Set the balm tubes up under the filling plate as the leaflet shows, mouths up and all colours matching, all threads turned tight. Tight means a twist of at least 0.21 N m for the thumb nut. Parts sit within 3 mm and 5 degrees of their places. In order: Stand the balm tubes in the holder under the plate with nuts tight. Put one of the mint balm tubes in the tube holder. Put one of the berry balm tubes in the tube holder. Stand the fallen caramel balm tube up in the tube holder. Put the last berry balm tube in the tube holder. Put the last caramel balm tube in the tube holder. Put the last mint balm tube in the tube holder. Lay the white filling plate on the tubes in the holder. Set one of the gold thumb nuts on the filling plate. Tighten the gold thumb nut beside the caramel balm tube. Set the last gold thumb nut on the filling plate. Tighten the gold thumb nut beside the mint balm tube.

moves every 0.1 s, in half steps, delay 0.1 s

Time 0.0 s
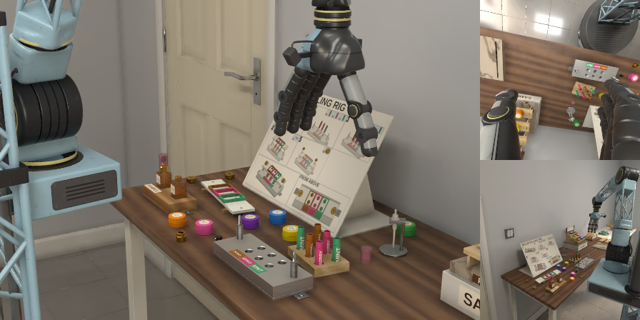C517 R534582546500600500440500580152t500408676i530590678m500590678r470590678e431468575

hold
B497500505
B490500519
B481499536
R498498501 B474499549
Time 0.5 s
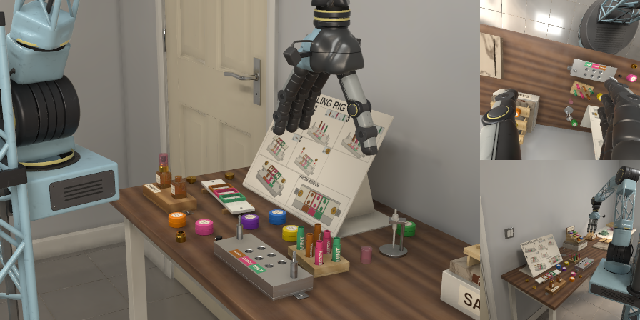C517 R534582550499600500437500578152t500408676i530590678m500590678r470590678e430468575

R499500504 B470499555
B470498556
B473499551
B480499536
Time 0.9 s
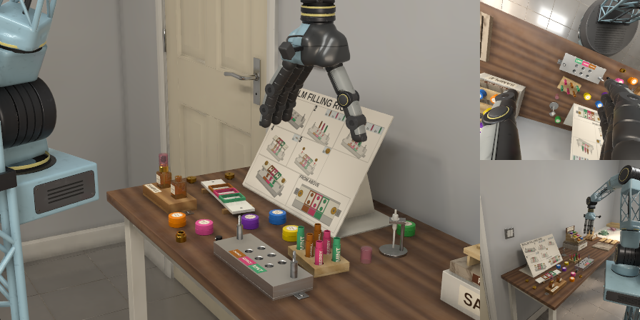C517 R529582569500600500424500565152t500408676i530590678m500590678r470590678e423468575

R501500498 B489500520
R502500499
R502500499
hold
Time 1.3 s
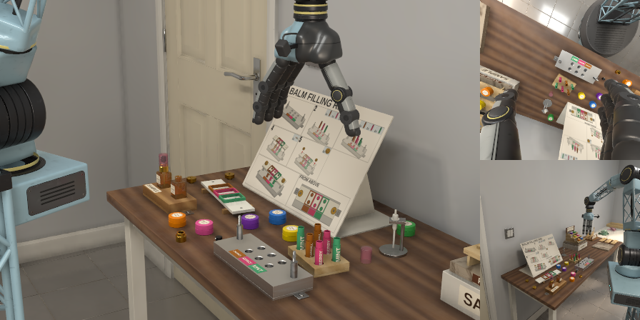C517 R528582572500600500422500562152t500408676i530590678m500590678r470590678e421468574

hold
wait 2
Ri500503499r500503499
Ri500513494r500513494
Ri500520490r500520490
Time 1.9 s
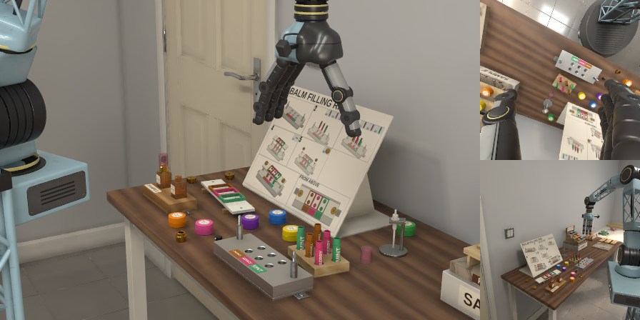C517 R528582572500600500422500562152t500408676i530592678m500590678r470592678e421468574

Ri500527483r500527483
Ri500521485r500521485
Ri500513490r500513490
Ri500507494r500507494
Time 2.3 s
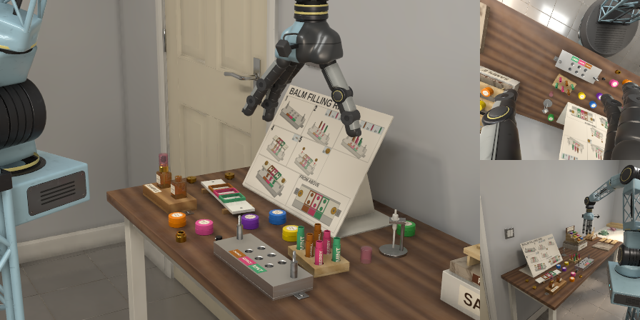C517 R528582572500600500422500562152t500407676i530618663m500590678r470618663e421468574

hold
Ri500501499r500501499
R502510507t500504500m500496500
R504526516500496500500t500507500m500493500
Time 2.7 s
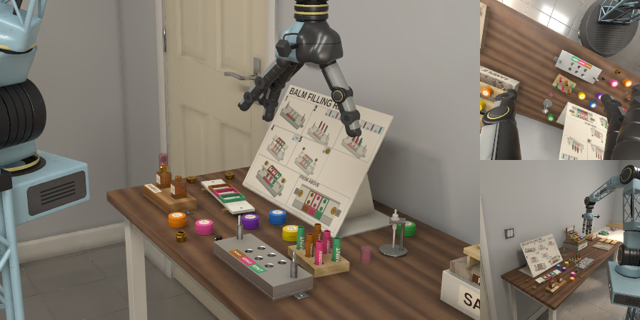C517 R528582572500600500422500562152t500408676i530625657m500590678r470625657e421468574

R510552530501494502500t500510500m500491500
R514576546501490502500t500510499m500491499
R517596557501488502500t500509499m500490499
R517602561501488502500t500508500m500490500
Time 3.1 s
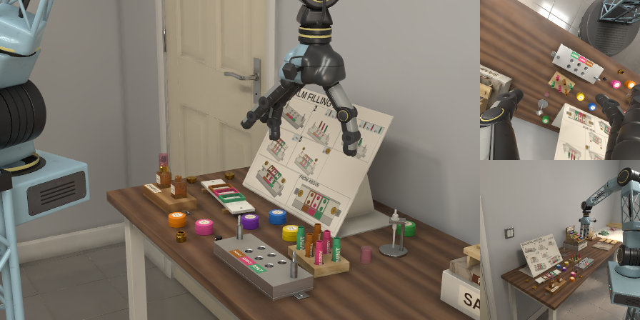C517 R530595580498600500418498558135t500420676i530625657m500578678r470625657e428471573

R517604561504488501500t500507500m500490500
R519604562504488501500t500506500m500489500
R517604561502488501500t500507500m500489500
R516602561502488501500t500507500m500489500
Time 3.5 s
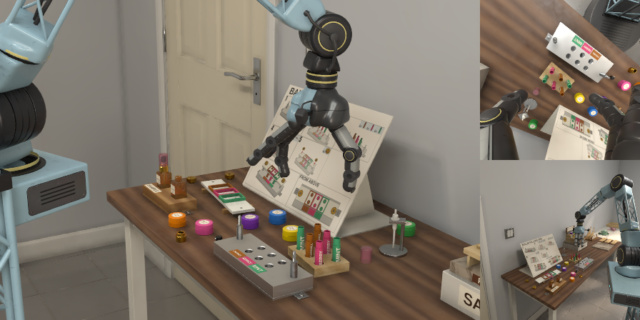C517 R535621595495600502413495549111t500429676i530625657m500563678r470625657e448482571

R513590554502488501500t500508499m500489500
R512572545502490501500t500508499m500489500
R509552534502494501500t500509500m500489500
R506534521502496501500t500509500m500489500
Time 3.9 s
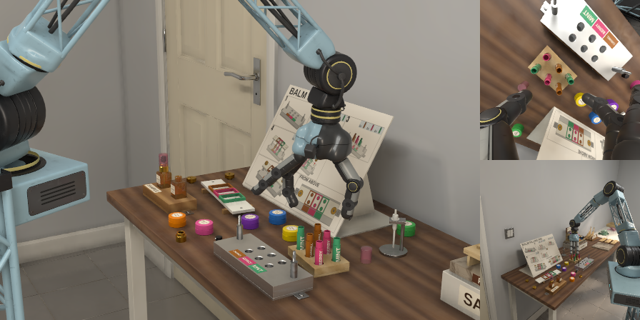C517 R537637605494600502410493543088t500438676i530625657m500549678r470625657e461491573

R503518511t500509500m500488500
R501506504t500509500m500488500
Rt500509500m500488500
Rt500510500m500489500
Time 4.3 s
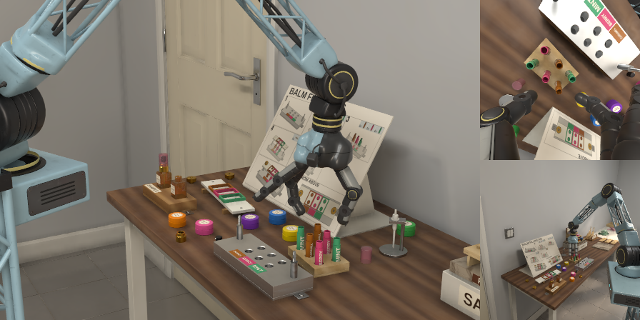C517 R538640606494600503409493542067t500446676i530625657m500537678r470625657e462493574

Rt500511500m500489500
Rt500512500m500495500
Rt500512500m500496500
Rt500512500
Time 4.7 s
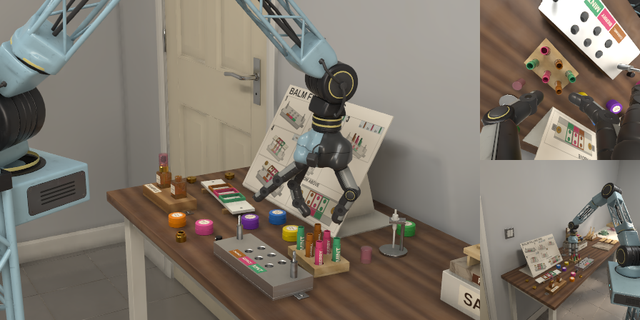C517 R538640606494600503409493542044t500459676i530625657m500526678r470625657e462493574

Rt500512500
Rt500503499m500495499
Rt500501500m500499500
Rt500502500
R500508500t500504500
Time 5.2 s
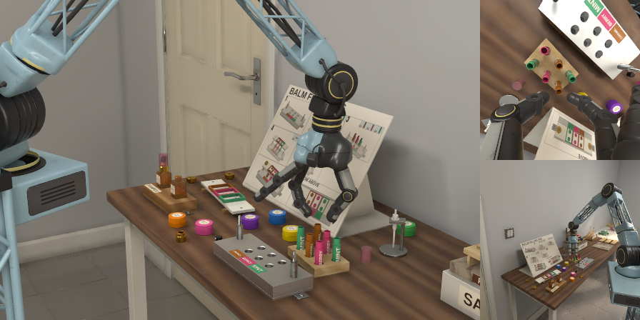C517 R538640606494600503409493542031t500468676i530625657m500523678r470625657e462493574

R500518500t500505500m500501500
R499528502t500505499i500498502m500492498r500498502
R500530500t500510497i500493506m500483494r500493506
R500524500t500501500i500500499m500501500r500500499
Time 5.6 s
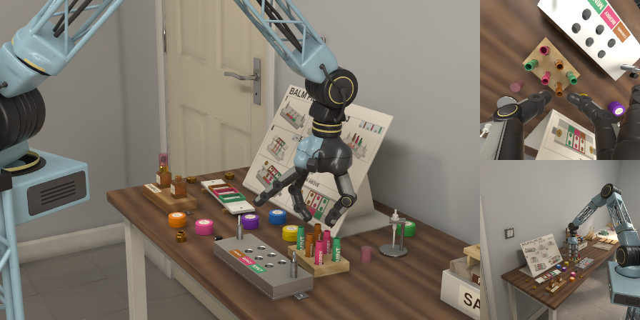C517 R538643606494600503409493542025t500473676i530625657m500522677r470625657e464494574

R500518500t500498501i500502498m500505502r500502498
R499512502t500499501
R500506500t500504501m500503502
R500502500t500509501
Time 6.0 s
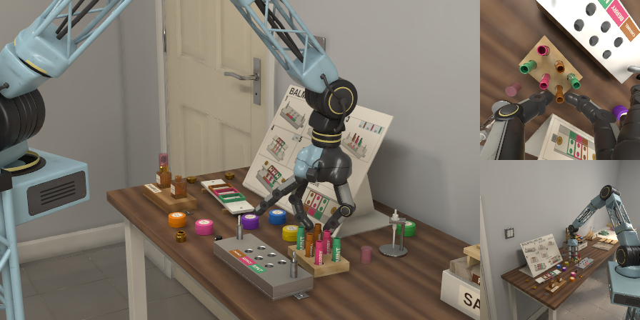C517 R538648606494600503409493542021t500475675i530624657m500520678r470624657e467497574

Rt500501500i500499501m500496499r500499501
Rt500505498i500494505m500487496r500494505
Rt500502500i500501500m500497500r500501500
Rt500501500
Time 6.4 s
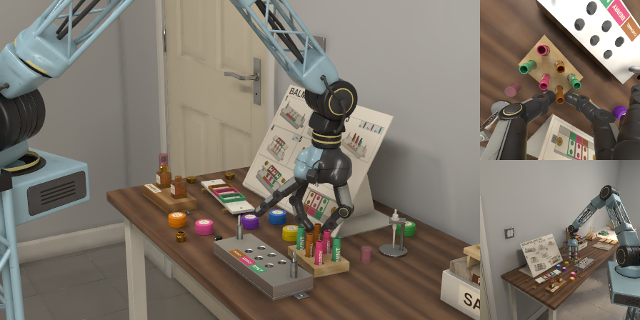C517 R538648606494600503409493542011t500480675i530622660m500515677r470622660e467497574

Rt500502499i500502499m500498499r500502499
Rt500505498i500494505m500491496r500494505
R500490500t500508497m500487495
R500474500i500492506m500489496r500492506
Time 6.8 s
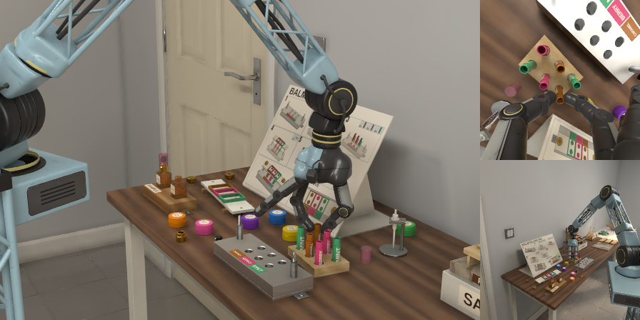C517 R538648606494600503409493542011t500481675i530623659m500515677r470623659e467497574

R493464502500502500500t500508497i500492506r500492506
R484462506500508500500i500492506m500489496r500492506
R463468512500522500500t500508497i500492505r500492505
R436482521499536502500i500492505r500492505
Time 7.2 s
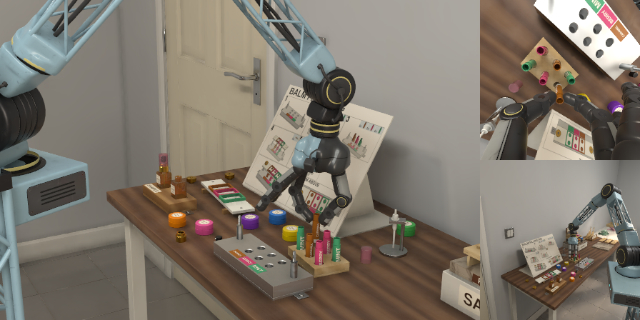C517 R537641607494600503410493544009t500482675i530612667m500514677r470612667e462493574

R424490517499546502500i500492505r500492505
R424492505500548500500i500492505r500492505
R429492479500548500500t500508497i500492504r500492504
R437492461500548500500
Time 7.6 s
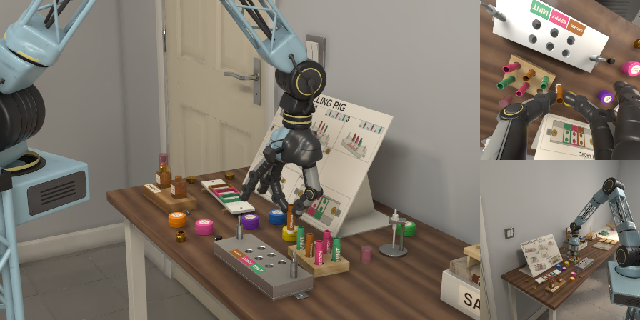C517 R520638609496600505432494573009t500482675i530601674m500514677r470601674e449481580

R448494451501544502500
R456496450501536502500i500497501r500497501
R469504462499526502500
R483512480
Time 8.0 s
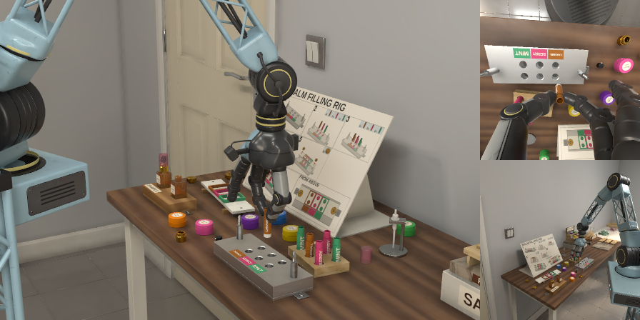C517 R509637599497600506457493590009t500482675i530596676m500515677r470596676e441477579

R496514493499504502500
hold
hold
hold
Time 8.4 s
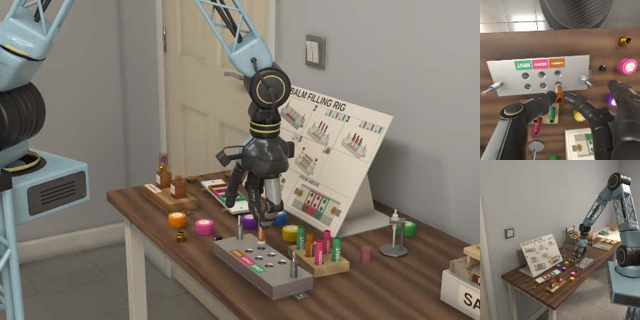C517 R508639598497600506461493592009t500482675i530595676m500515677r470595676e442477579

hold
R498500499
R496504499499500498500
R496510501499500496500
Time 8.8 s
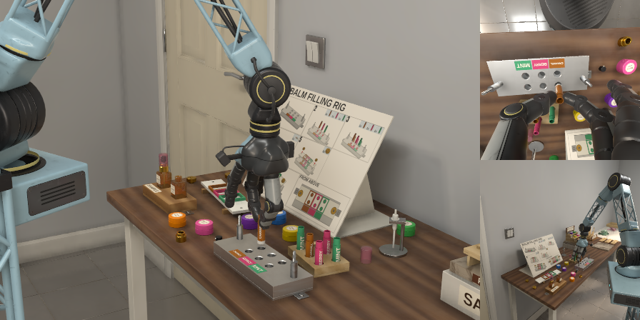C517 R507639598497600506461493592009t500482675i530595676m500515677r470595676e442477579

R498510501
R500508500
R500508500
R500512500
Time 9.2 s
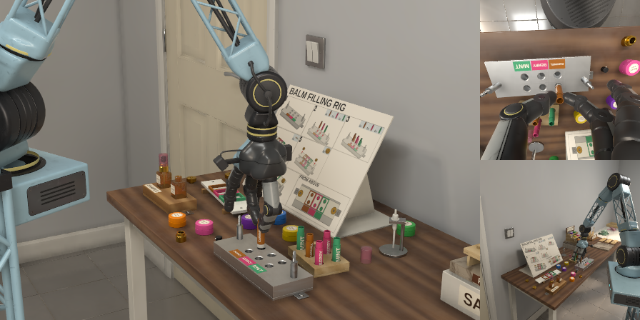C517 R507642598499600506460494592009t500482675i530595676m500515677r470595676e443478579

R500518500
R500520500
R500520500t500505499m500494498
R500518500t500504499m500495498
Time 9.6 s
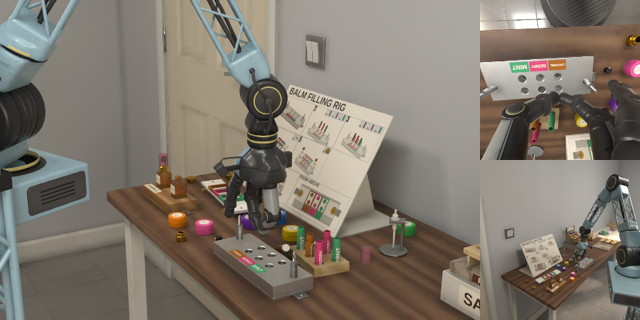C517 R507646598498600506461494592000t500487673i530595676m500507674r470595676e447480579

R500514500t500500501i500508496m500499500r500508496
Rt500492501i500520489m500509502r500520489
R500502500t500487502i500522487m500516503r500522487
Rt500488502i500519487m500515503r500519487
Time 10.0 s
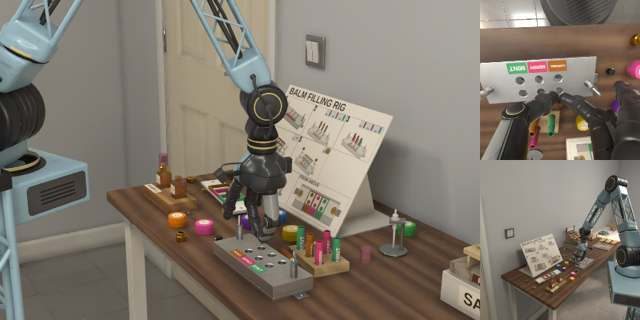C517 R507648598499600506461494592004t500484674i530608669m500512676r470608669e448481579

Ri500513490r500513490
hold
R500496500t500498500
R500482500
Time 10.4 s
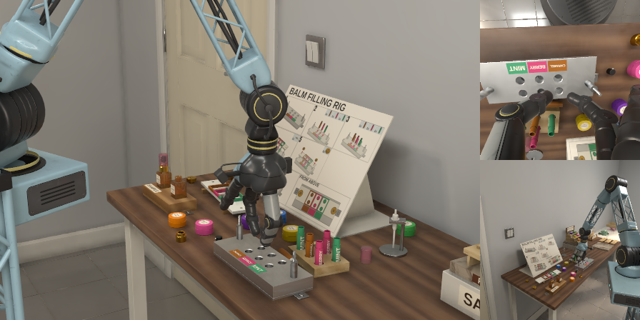C517 R507648598499600506460494592026t500475676i530624657m500524678r470624657e448481579

R502466499501502498500
R521462494501512498500
R545468488500524500500
R570476483499536502500
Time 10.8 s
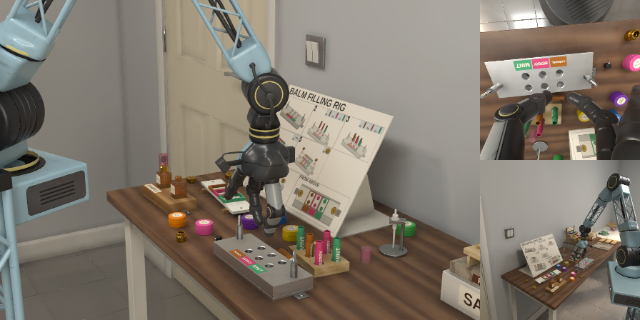C517 R510641597500600506466494594027t500474676i530625657m500524678r470625657e444478579

R580482482501544502500
R585484479502548501500
R588486478500548500500
R585486479500546500500
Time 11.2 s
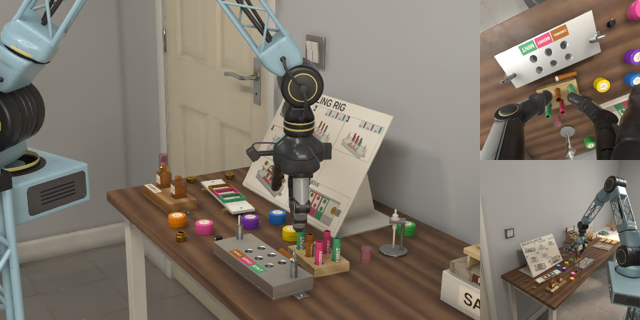C517 R528637592501600507499493600027t500474676i530625657m500524678r470625657e449481580

R581488480500544500500
R563502483500536500500
R545516490501524498500
R523526494501512498500
